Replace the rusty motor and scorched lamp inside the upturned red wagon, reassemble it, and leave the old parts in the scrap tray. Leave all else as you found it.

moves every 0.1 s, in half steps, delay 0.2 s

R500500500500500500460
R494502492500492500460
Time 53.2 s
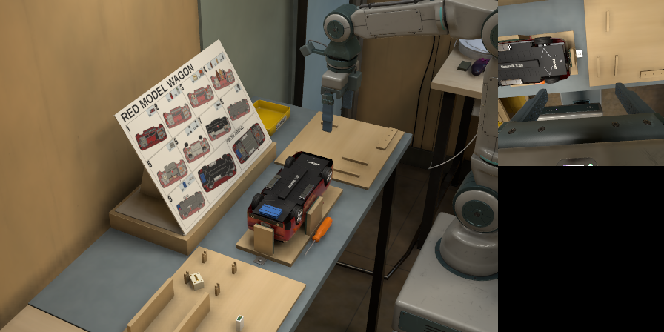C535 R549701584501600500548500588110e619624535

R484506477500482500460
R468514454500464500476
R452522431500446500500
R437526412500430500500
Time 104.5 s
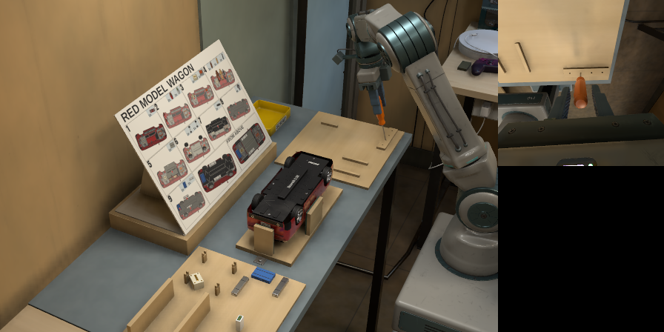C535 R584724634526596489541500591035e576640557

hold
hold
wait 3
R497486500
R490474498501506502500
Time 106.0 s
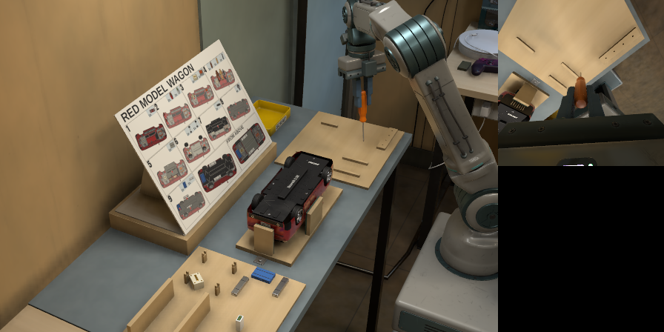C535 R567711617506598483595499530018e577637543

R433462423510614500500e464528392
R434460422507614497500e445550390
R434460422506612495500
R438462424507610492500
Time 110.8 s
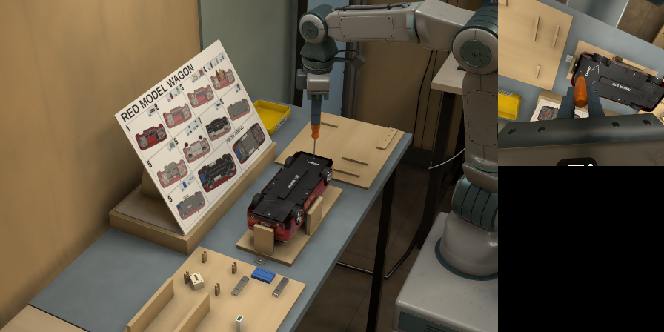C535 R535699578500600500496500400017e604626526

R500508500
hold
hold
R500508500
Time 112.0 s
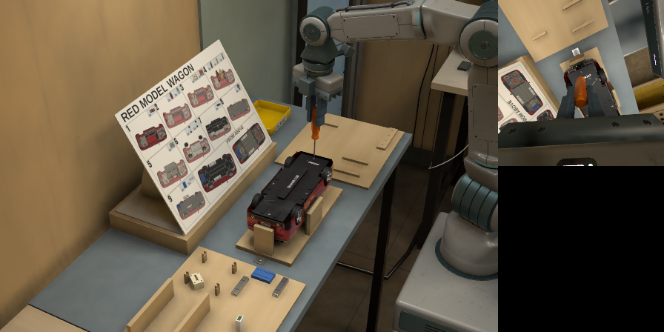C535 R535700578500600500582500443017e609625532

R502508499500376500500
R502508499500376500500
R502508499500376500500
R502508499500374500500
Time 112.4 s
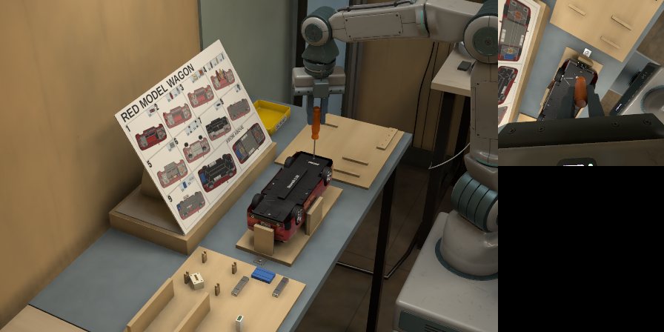C535 R536700578500600501596500529017e611625534

R502508499499374498500
R500508500499376498500
R502508499500376497500
R502508499502376499500
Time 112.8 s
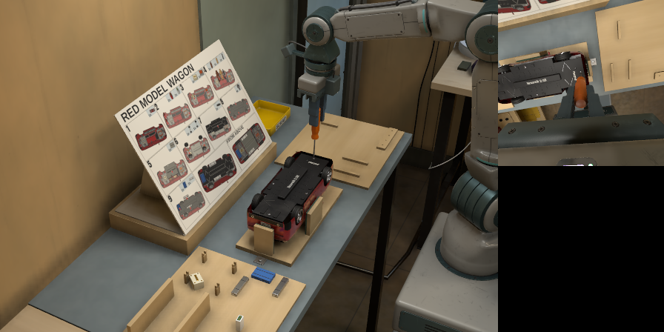C535 R536700578500600500537500593017e611625535

R503508500500376500500
R501508502499376498500
R500508500500376497500
R500508500500376497500
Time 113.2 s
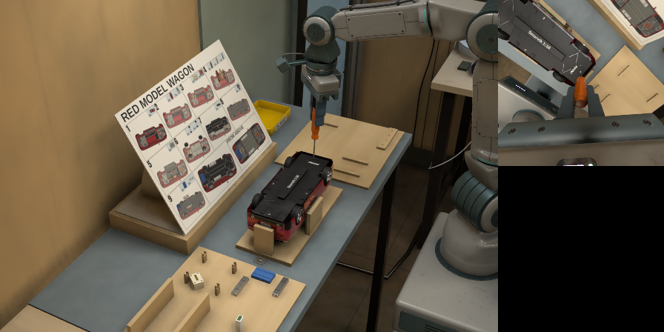C535 R536700578499600500450499587017e612625535

R500508500502376499500
R500508500502376499500
R498508501502376499500
R498508501500376497500
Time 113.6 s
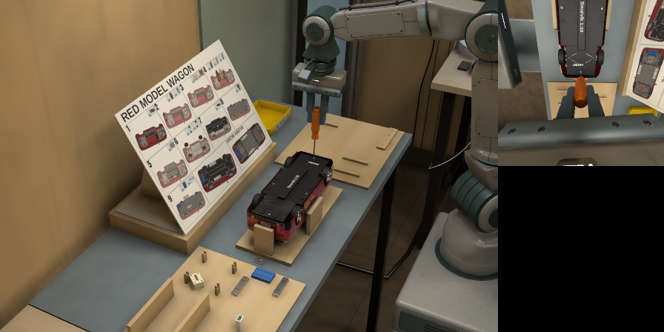C535 R536699578499600501401499515017e612625535

R498506501500384497500
R500500500502424499500
R502492499500478500500
R503492500500544500500
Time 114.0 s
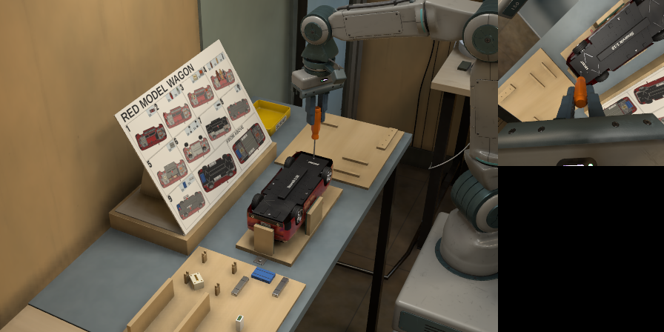C535 R535699579500600500418500443017e611625535

R501496502500594500500
R500500500500618500500
R502498499498622501500
R502498499498622501500
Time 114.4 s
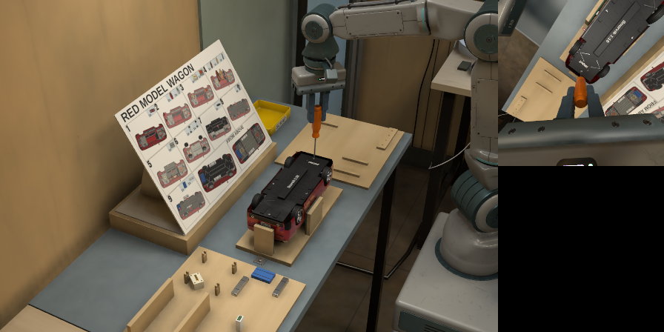C535 R536699579500600500400500494017e611625535

R502500499498622501500e498500494
R500502497499622498500
R501500494499628498500
R502500499500628500500
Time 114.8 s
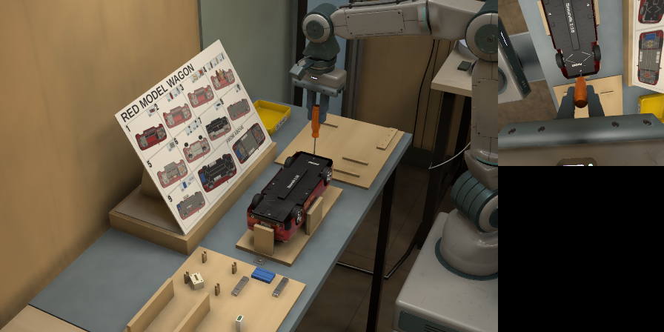C535 R536698578500600500431500573017e611625535

R501500502498624501500
R499500498498622501500
R499500498497622500500
R499500498499622498500
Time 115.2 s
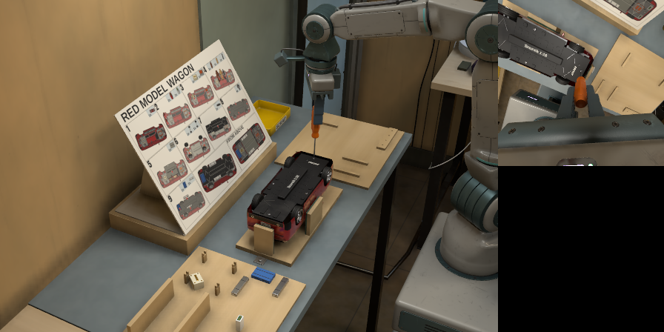C535 R536698578500600500516500599017e612625535

R499500498500624500500
R499500498500624500500
R500500500498622501500
R498500501498622501500
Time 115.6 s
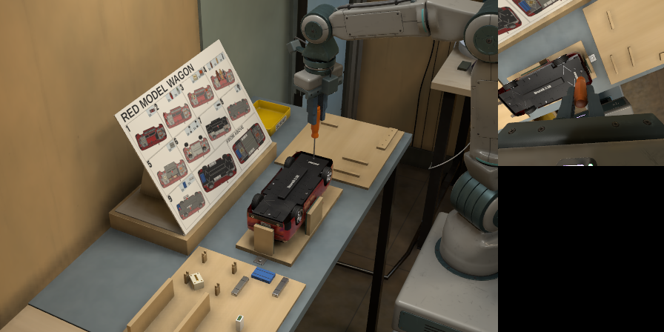C535 R536698578500600500587500549017e611625535

R498500501500622500500e492502491
R498498501500624500500
R497500500500622500500
R500500503498622501500
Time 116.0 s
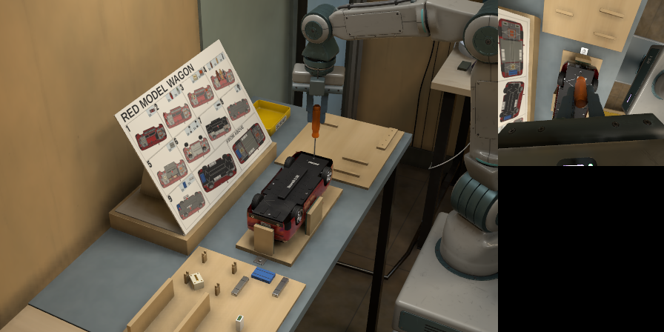C535 R535698578500600500593500462017e610625533

R500500503498624501500
R500500503500624500500e491500489
R500502503500614500500
R500506500500572500500
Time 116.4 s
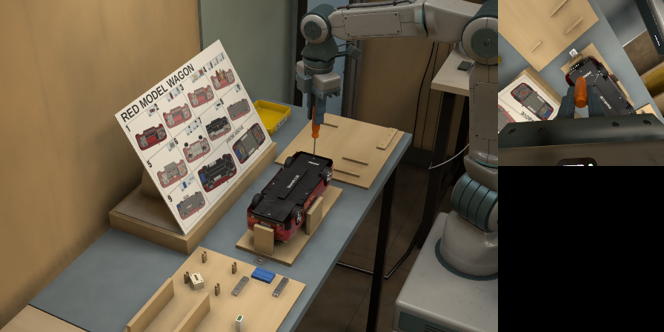C535 R535698578500600500528500404017e609625532

R500510500500520500500
R500508500500456500500
R499506498500404500500
R500506497500380500500
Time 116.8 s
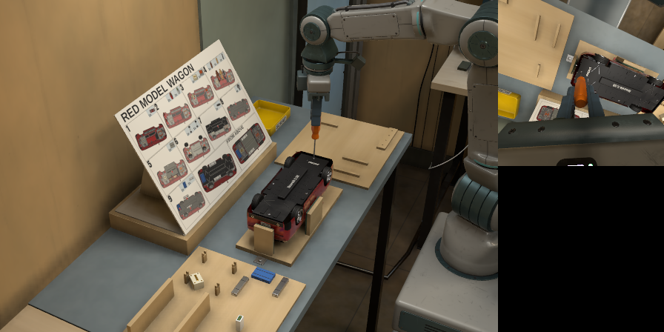C535 R535699578500600500509500400017e608625531

R500506497500376500500
R500506497500376500500
R502506499500374500500
R502506499500374500500
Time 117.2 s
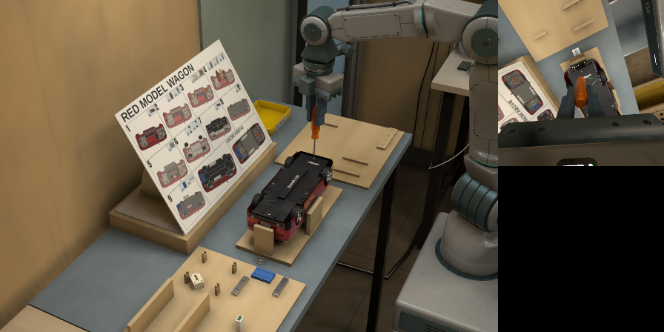C535 R535699578500600500582500443017e610625533

R502506499500374500500
R502506499502376499500
R502506499502376499500
R503506500500374500500
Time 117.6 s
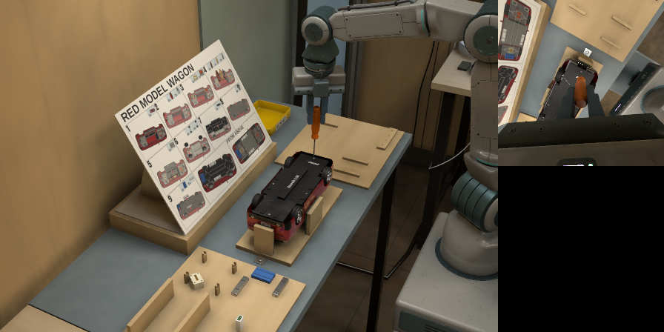C535 R536699578500600501596500529017e611625534

R503506500500374500500
R502506499502374499500
R500506500502374499500
R501506502500376497500
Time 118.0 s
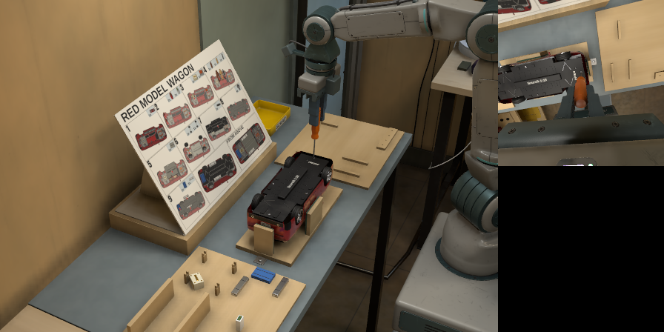C535 R536699578499600500547500588017e612625535

R501506502500376497500
R500506500502374499500
R501506502502374499500
R501506502502374499500
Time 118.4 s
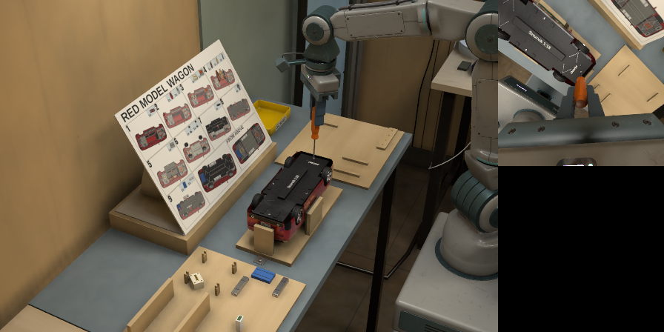C535 R536699578500600500460500592017e612625535

R498506501502376499500
R498506501502376499500
R498506501500374497500
R498506501502374499500
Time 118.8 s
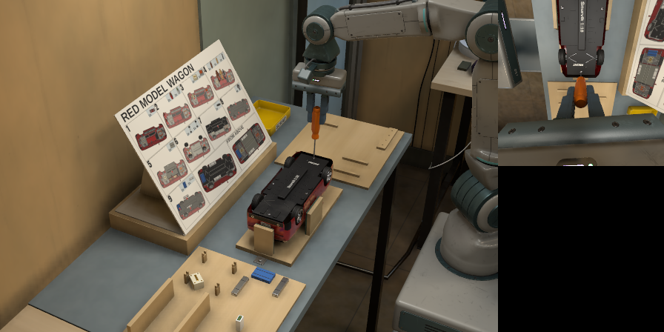C535 R536699579500600500401500515017e611625535

R500506500502384499500
R500506500500424500500
hold
hold
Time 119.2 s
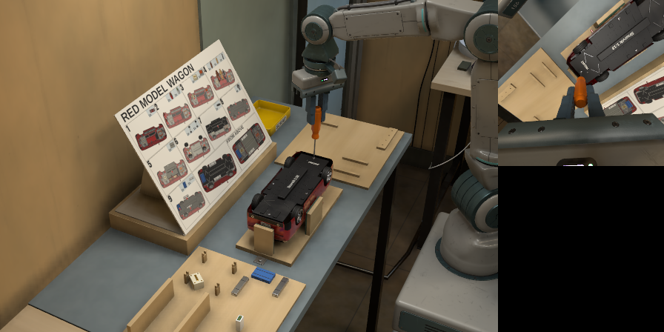C535 R536699579500600500418500443017e611625536

hold
R499498498
R499492498502506499500
R500492500500548500500
R503496500498594501500
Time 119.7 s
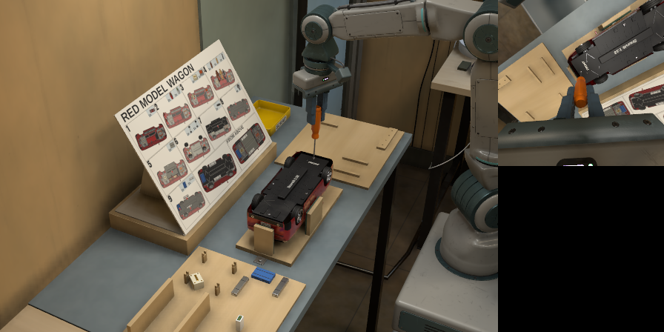C535 R535699579500600500418500443017e611625536

R503500500498618501500
R502500499499622498500
R502500499499622498500
R502500499500622500500
